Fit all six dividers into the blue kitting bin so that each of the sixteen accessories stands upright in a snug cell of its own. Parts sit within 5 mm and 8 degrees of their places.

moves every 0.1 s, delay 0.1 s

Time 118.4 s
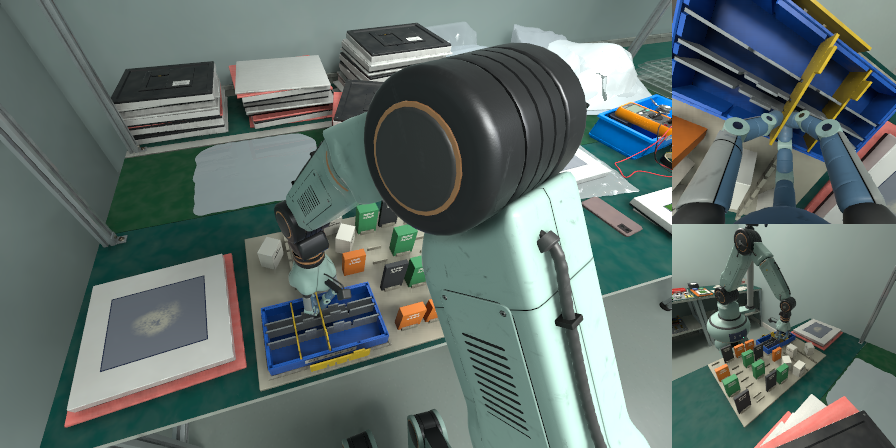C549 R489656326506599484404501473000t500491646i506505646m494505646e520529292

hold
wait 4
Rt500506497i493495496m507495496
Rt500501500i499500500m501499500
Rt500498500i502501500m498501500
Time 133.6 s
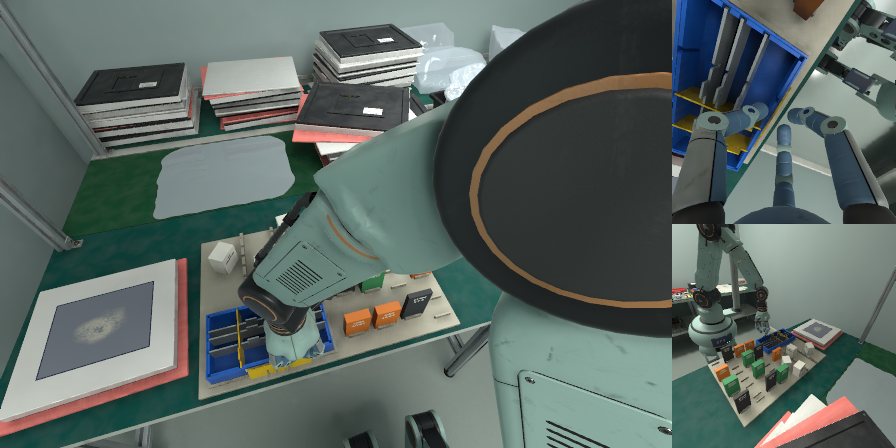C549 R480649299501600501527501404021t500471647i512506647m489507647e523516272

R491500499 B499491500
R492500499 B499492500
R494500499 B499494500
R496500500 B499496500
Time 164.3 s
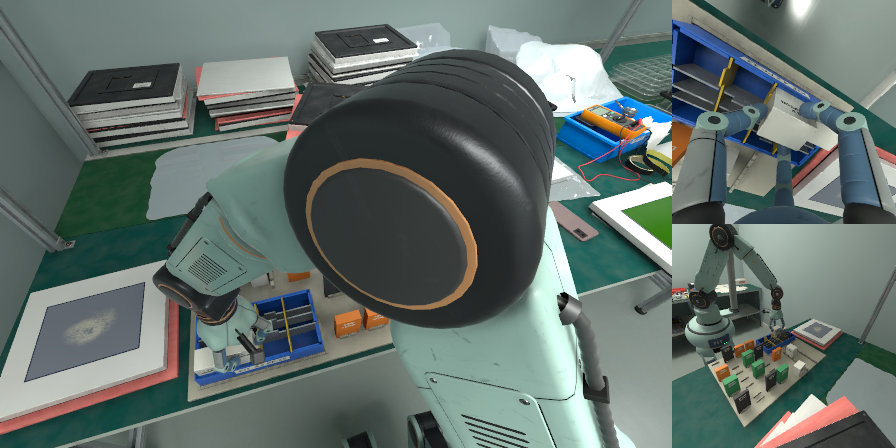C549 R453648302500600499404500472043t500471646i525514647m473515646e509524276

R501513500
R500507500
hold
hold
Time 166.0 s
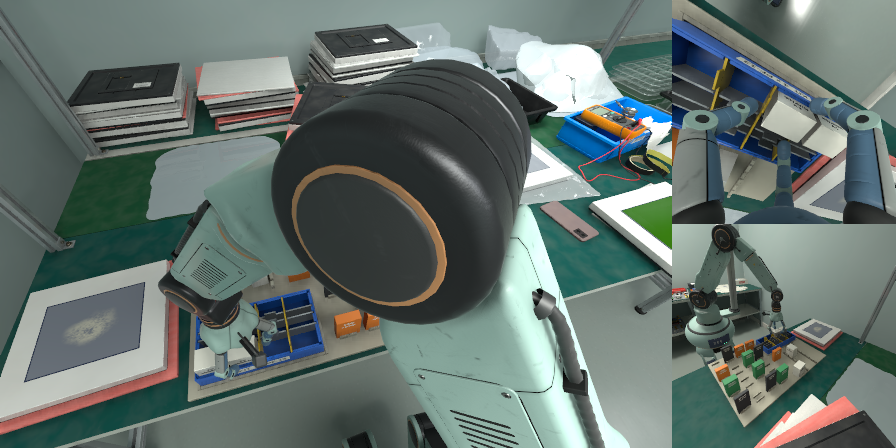C549 R453650302500600499404500472066t500458647i536521647m464520647e508525277

R503479528
R503489539500498500500
R504496550
R505499557500498500500
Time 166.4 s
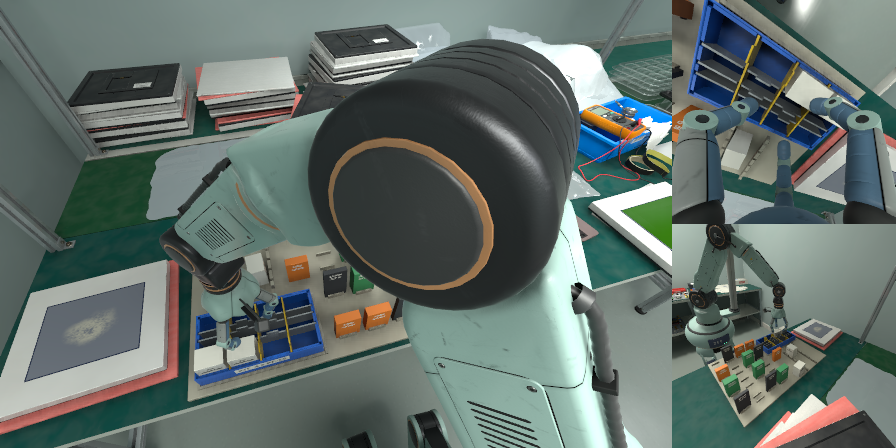C549 R455641314500600499404500470066t500458647i536521647m464520647e512524279

R506499562500497500500
R505499562
R505499563501498500500
R505499563501497500500
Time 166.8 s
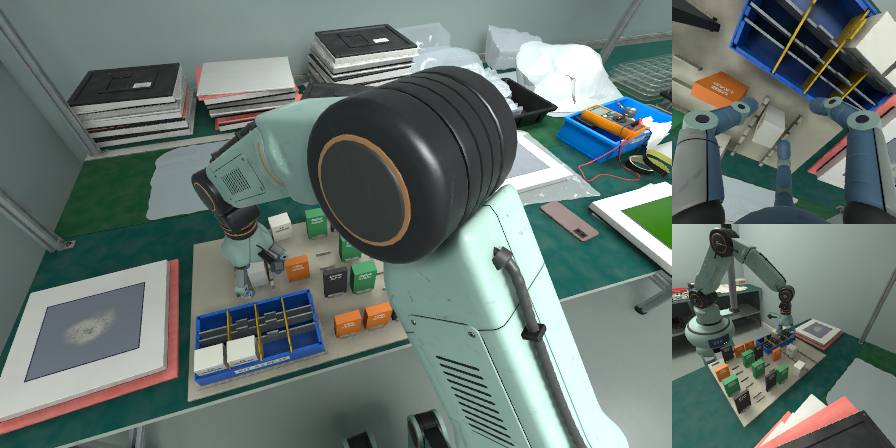C549 R457640340500600499405500467066t500458647i536521647m465520647e510532290

R506499563501497500500
R506499561501498500500
R505499556501498500500
R504501550501498500500
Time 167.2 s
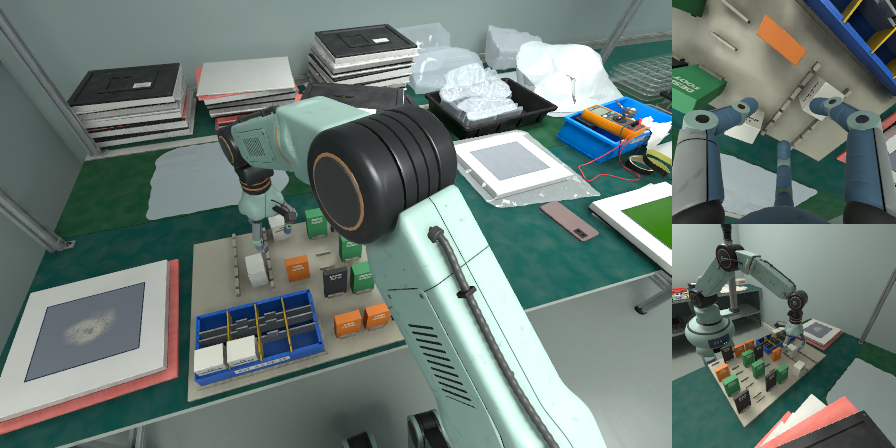C549 R460639368500600499407500464066t500458647i536521647m464520647e508546304

R503508540501498500500
R502515531
R500517518
R500516508
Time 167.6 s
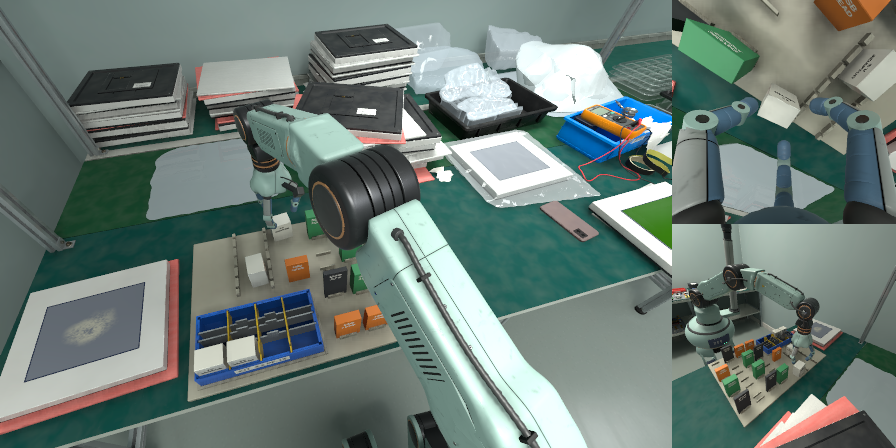C549 R462642386501600499408500461066t500458647i536521647m464520647e506564314

R500509502
hold
hold
hold
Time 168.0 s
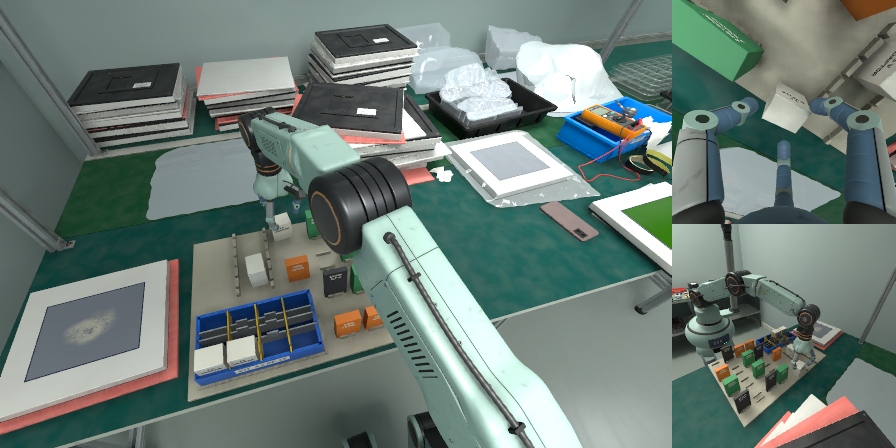C549 R462647388501600499408500461066t500458647i536521647m464520647e506568316

R500504500
R500509500
R500514500
R500515500
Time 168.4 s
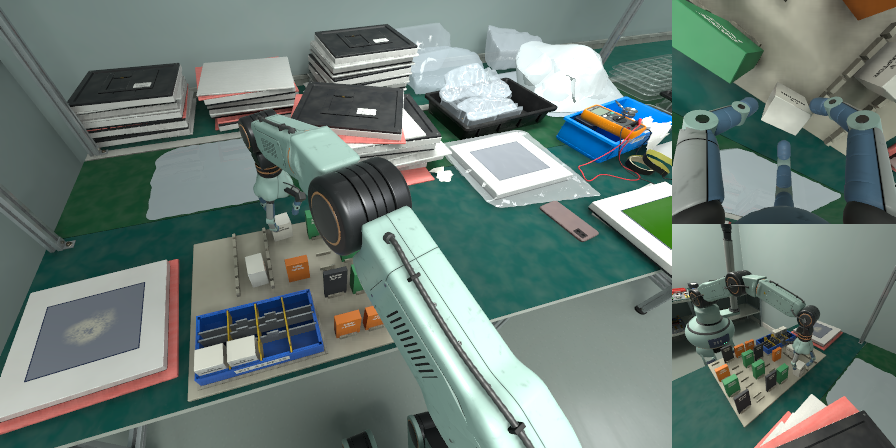C549 R462649388501600499408500461066t500458647i536521647m464520647e506568316

R500514500
R500511500
R500506500
hold
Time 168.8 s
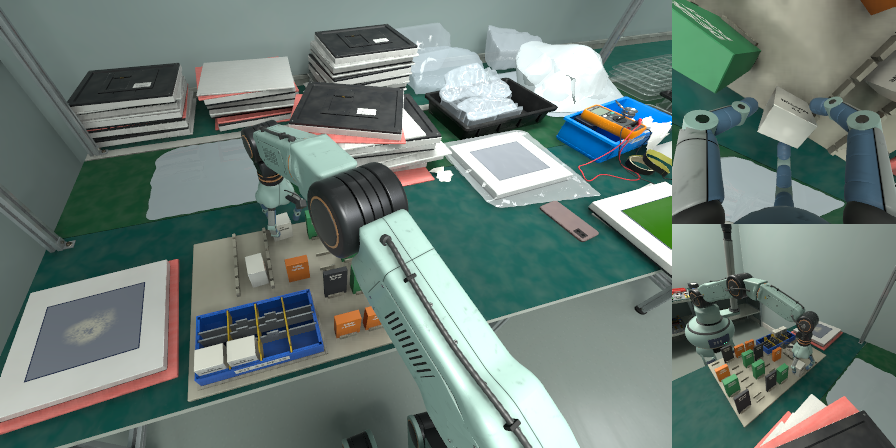C549 R462655388501600499408500461066t500458647i536521647m464520647e505571317

hold
Rt500506500i496497500m505497500
hold
Rt500506500i495497500m505497500
Rt500506500i495497500m505497500
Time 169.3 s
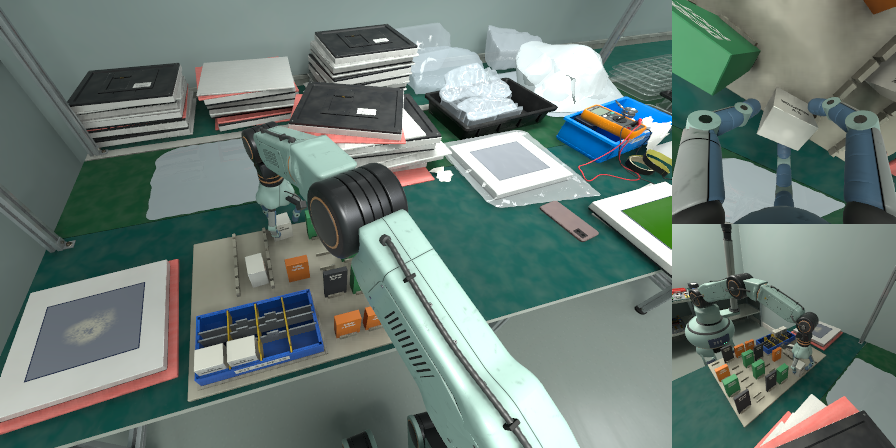C549 R462655388501600499408500461059t500463647i533519647m468519647e505571317

Rt500506500i495497500m505497500
Rt500506500i495497500m505497500
Rt500506500i495497500m505497500
Rt500502500i495497500m502499500
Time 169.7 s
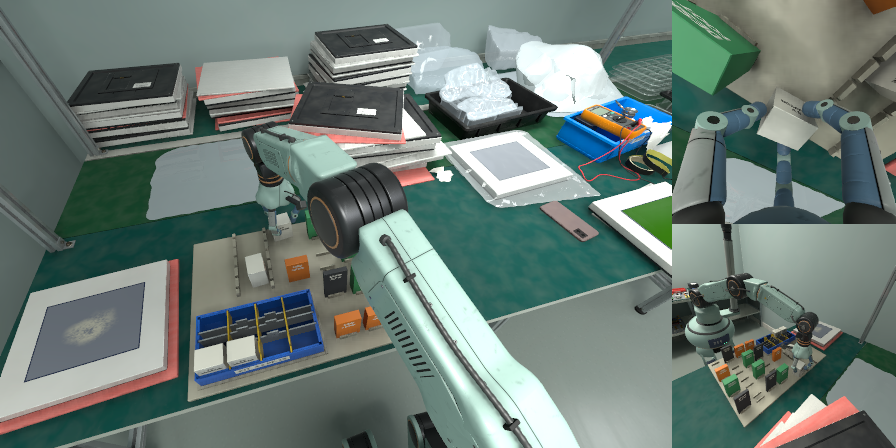C549 R462655388501600499408500461046t500470647i528516647m473515647e505571317

Rt500504498i495498498m505498498
Rt500507497i492496496m509495496
R500499500i491495496m510495496
R500493500
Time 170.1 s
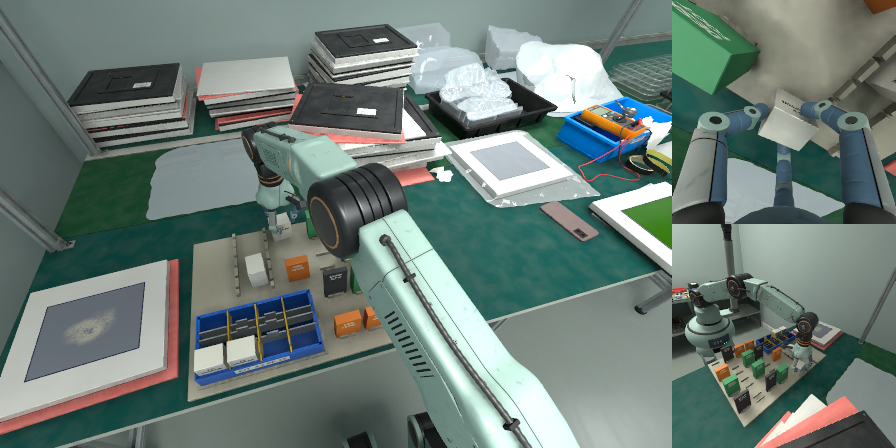C549 R462655388501600499408500461042t500472646i526515646m474515647e505571317

R500486500
R500476500
R500467499i491496497
R501466492
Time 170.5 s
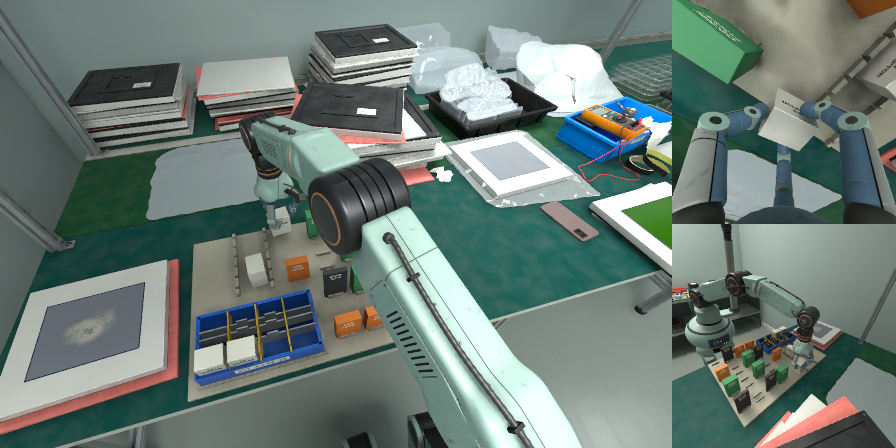C549 R462647388501600499408500461042t500472646i526515646m475515646e506568316

R502470484
R502479473500501500500
R503486462500502500500
R504488451500502500500
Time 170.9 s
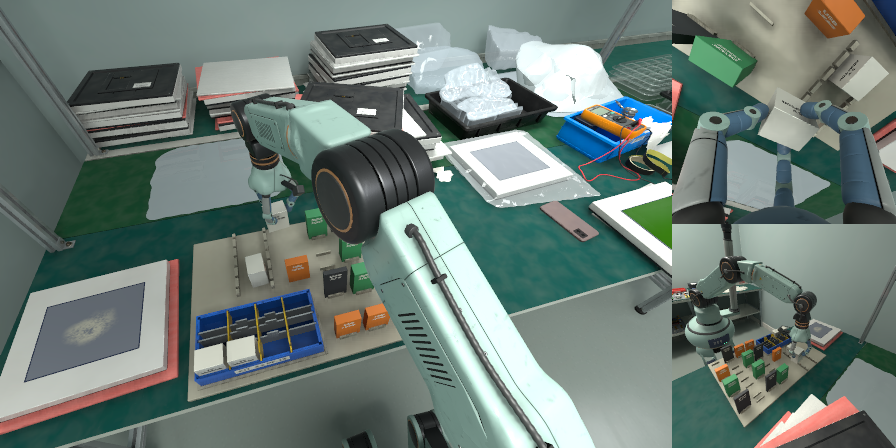C549 R462636379500600500407500462042t500472646i526515646m475515646e508555310

R505487443499503500500
R505487439499503500500
R505488438499503499500
R505488440499502499500
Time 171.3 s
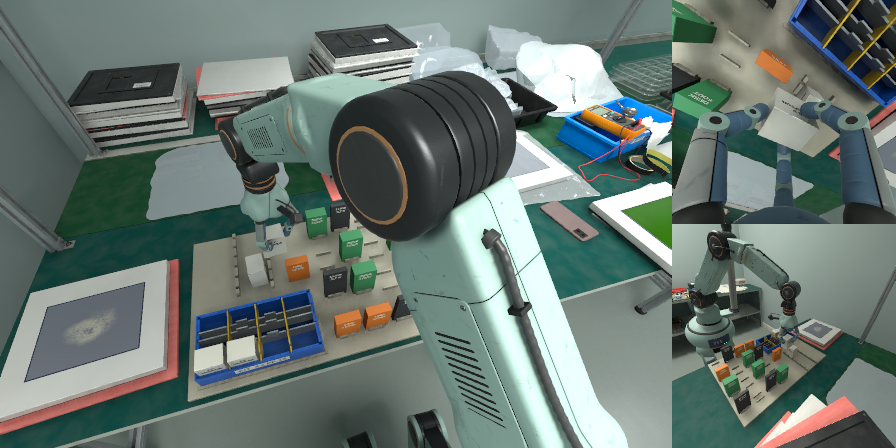C549 R464631354500600500406500466042t500472646i526515646m475515646e513534295

R505488440499502500500
R505487439499503500500
R505488440499503499500
R504492445499502499500
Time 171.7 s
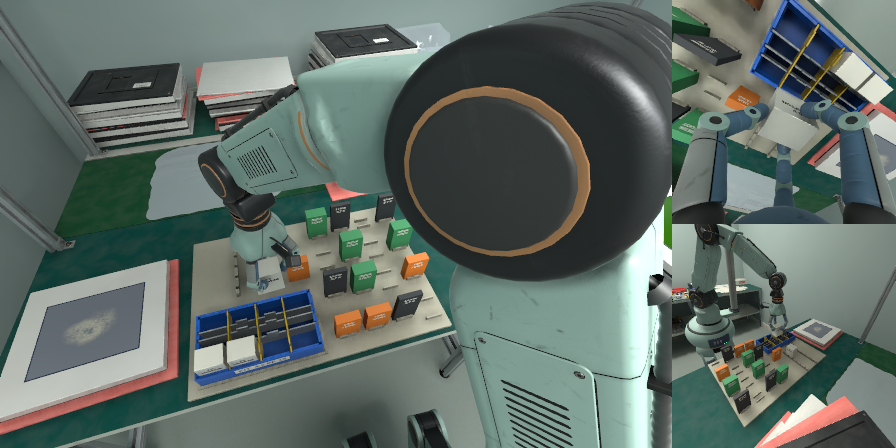C549 R466626328500600500405500470042t500472646i526515646m475515646e521521280

R503499452499502500500
R503513464499502500500
R502525475
R500526486
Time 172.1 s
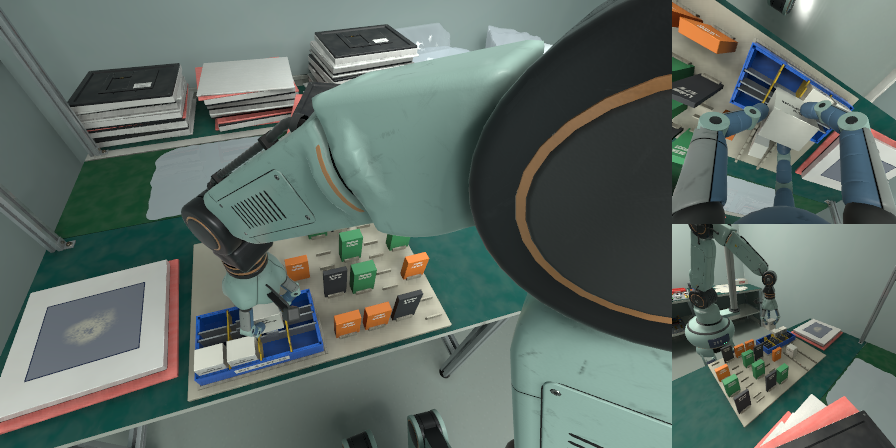C549 R468629309500600500404500473042t500472646i526515646m475515646e526515271

R500519495
R500509499
hold
R500500500
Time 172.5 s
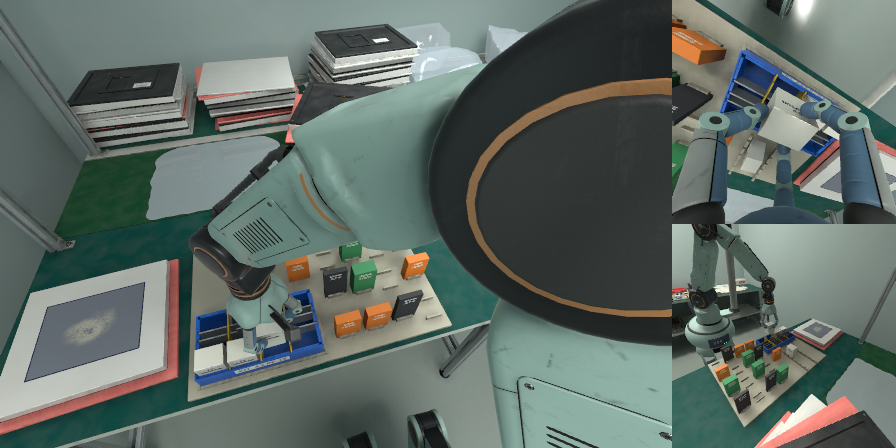C549 R468635306500600500404500472042t500472646i526515646m475515646e523516272

hold
R500501500
R500504500
R501507500500501500500
R501509501
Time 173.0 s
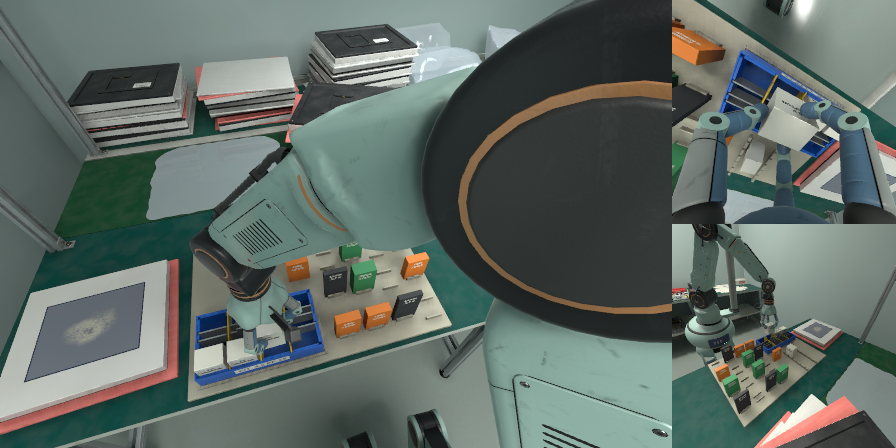C549 R468637306500600500404500473042t500472646i526515646m475515646e523517272

R500510501
R500511500
R501512500
R501514500i491497497m509496497
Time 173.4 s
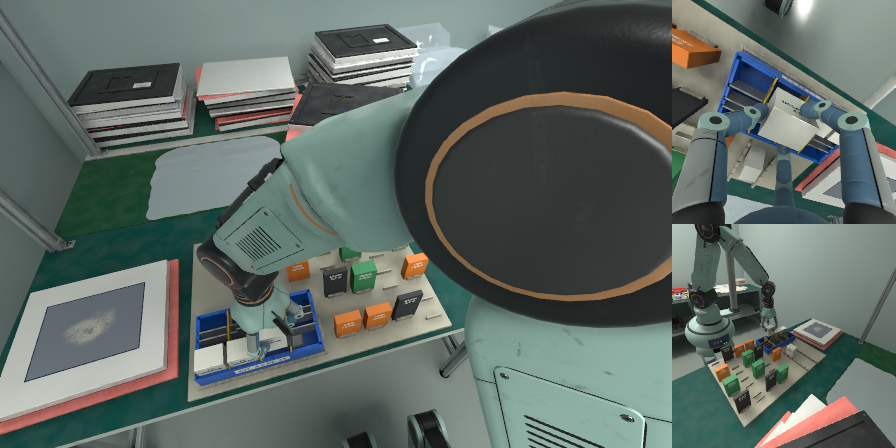C549 R468641306500600499404500473042t500472646i526515646m475515646e521518274

R500517500
R500520500
R500519500
R500515500500501500500
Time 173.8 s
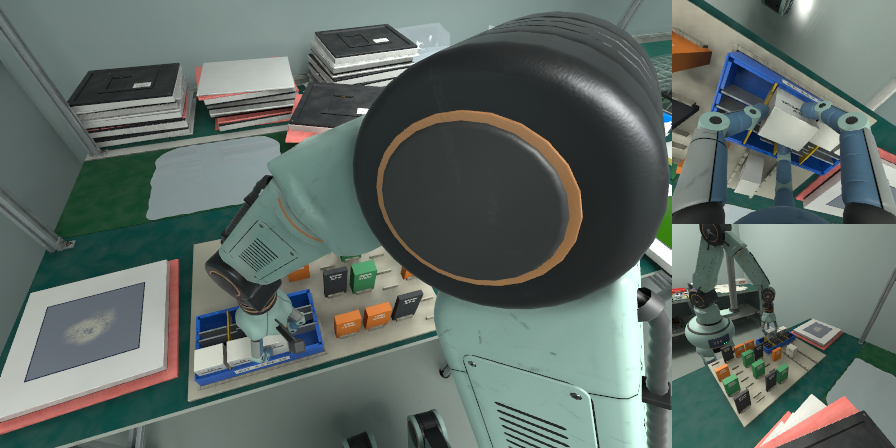C549 R468649306500600499404500473042t500472646i526515646m475515646e517521277

R500511500
R500506500500500500500
hold
hold
Rt500503499i495498499m504498499
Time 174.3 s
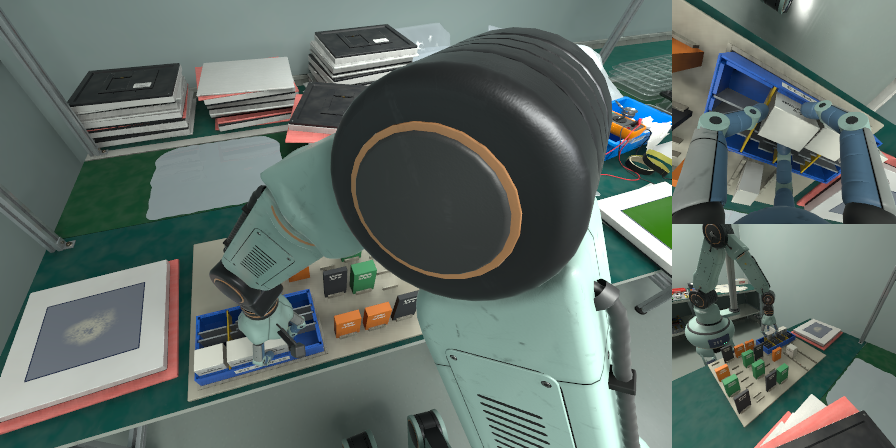C549 R468653307500600500403500474041t500472646i526515646m475514646e514523279

Rt500501500i499500500m500500501
Rt500498500i502501500m498501500
Rt500496500i503502500m496502500
Rt500488500i509505500m490506501
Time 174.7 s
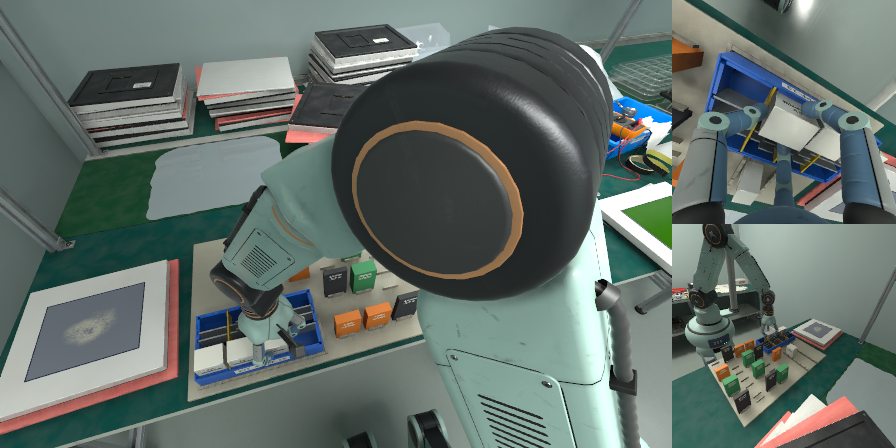C549 R468653306500600500403500474044t500471647i528516647m474515646e514523279

R500502500t500488500i510506500m487508502
Rt500492500i506504500m486509502
Ri501501500m496503501
Ri499500500m501500500
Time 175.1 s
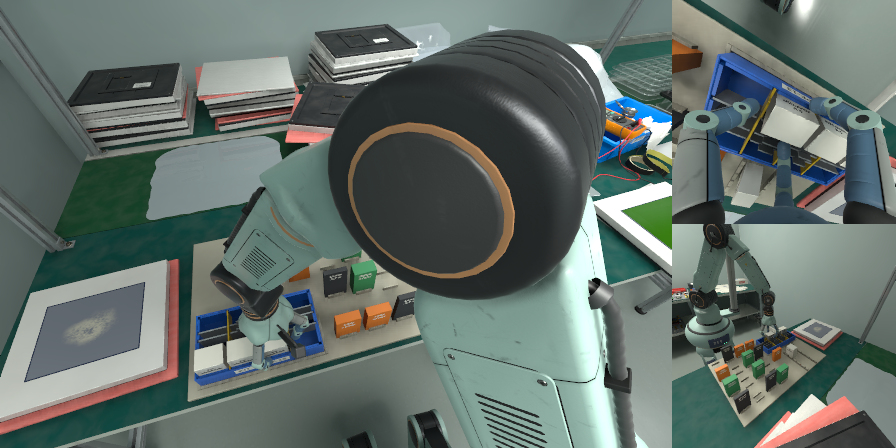C549 R468653306500600499403500474067t500459647i537521647m463521647e514523279

Rm503498500
R500496500
R500489500
R499481503500503500500
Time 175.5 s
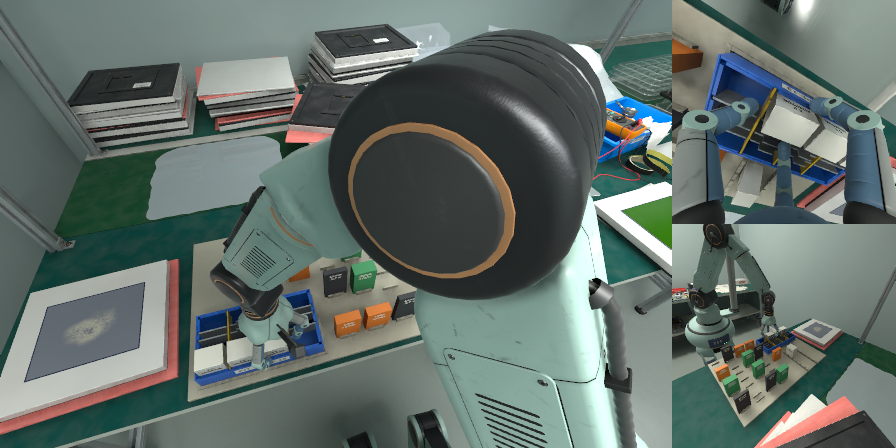C549 R468653306500600499403500474067t500459647i536521647m464521647e514523279

R497473507500507500500
R493474516500515500500
R490484525500524500500
R487494531500530500500
